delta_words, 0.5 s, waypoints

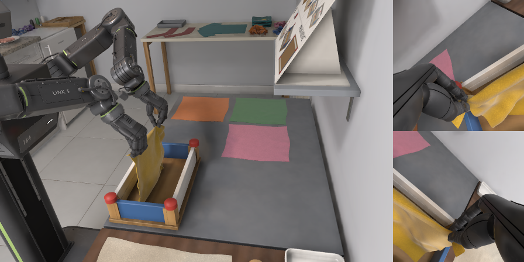R -204 491 719, -11 99 2, 97 11 -21, 0, tips 13 33 105, 18 44 106, 4 42 104, -11 38 102, -23 40 92. L -166 513 898, -10 99 0, -99 -10 4, 0, tips 14 -31 104, 19 -42 106, 2 -37 105, -11 -38 103, -24 -40 92. Base. Camera 713, -4 52 85, 100 7 0

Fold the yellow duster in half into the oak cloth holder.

R left 33 up 47 away 8 tipaway 1 tipleft 3t504531483i499481491m500494497l501500500 L left 35 up 44 away 8 ccw 7 tipleft 3t503471486i496519491m502507496r500499500l500500500 B500500500
